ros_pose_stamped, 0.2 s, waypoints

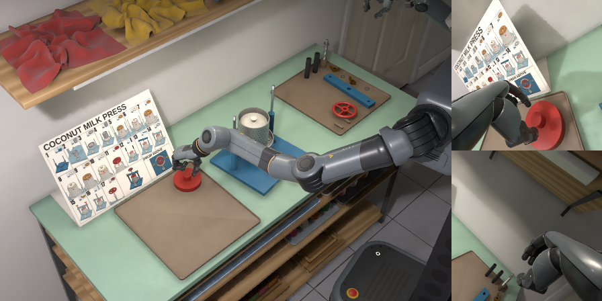R 489 -403 1162, 34 1 -94, 94 0 34, 27, tips 17 25 123, 25 68 124, 6 68 125, -13 40 66. L 740 402 846, 1 10 -99, -96 -26 -3, 26, tips 17 -17 123, 26 -75 125, 6 -44 74, -13 -40 66. Base. Camera -144 1377 2236, 42 -57 -70, -81 -59 0
right_pose: {position: {x: 0.4892, y: -0.4033, z: 1.1625}, orientation: {x: 0.698, y: 0.695, z: 0.125, w: 0.120}}
right_gripper: {position: 0.0265}
right_thumb: {thumb_x: 0.0171, thumb_y: 0.0254, thumb_z: 0.1234}
right_index: {index_x: 0.0255, index_y: 0.0683, index_z: 0.1243}
right_middle: {middle_x: 0.0056, middle_y: 0.0685, middle_z: 0.1249}
right_ring: {ring_x: -0.0131, ring_y: 0.0404, ring_z: 0.0662}
left_pose: {position: {x: 0.7402, y: 0.4016, z: 0.8458}, orientation: {x: -0.794, y: 0.605, z: 0.029, w: 0.042}}
left_gripper: {position: 0.0256}
left_thumb: {thumb_x: 0.0168, thumb_y: -0.0173, thumb_z: 0.1231}
left_index: {index_x: 0.0261, index_y: -0.0752, index_z: 0.1246}
left_middle: {middle_x: 0.0056, middle_y: -0.0435, middle_z: 0.0745}
left_ring: {ring_x: -0.0131, ring_y: -0.0404, ring_z: 0.0664}
base: {forward: 0.0000, left: 0.0000, turn_left: 0.000}

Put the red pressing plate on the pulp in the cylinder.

right_pose: {position: {x: 0.4894, y: -0.4033, z: 1.1624}, orientation: {x: 0.698, y: 0.695, z: 0.125, w: 0.120}}
right_gripper: {position: 0.0267}
right_thumb: {thumb_x: 0.0167, thumb_y: 0.0248, thumb_z: 0.1233}
right_index: {index_x: 0.0255, index_y: 0.0687, index_z: 0.1243}
right_ring: {ring_x: -0.0133, ring_y: 0.0404, ring_z: 0.0663}
left_pose: {position: {x: 0.7403, y: 0.4019, z: 0.8323}, orientation: {x: -0.794, y: 0.605, z: 0.029, w: 0.043}}
left_thumb: {thumb_x: 0.0160, thumb_y: -0.0180, thumb_z: 0.1230}
left_index: {index_x: 0.0258, index_y: -0.0753, index_z: 0.1246}
left_middle: {middle_x: 0.0056, middle_y: -0.0435, middle_z: 0.0746}
left_ring: {ring_x: -0.0134, ring_y: -0.0407, ring_z: 0.0660}
base: {forward: 0.0000, left: 0.0001, turn_left: 0.000}
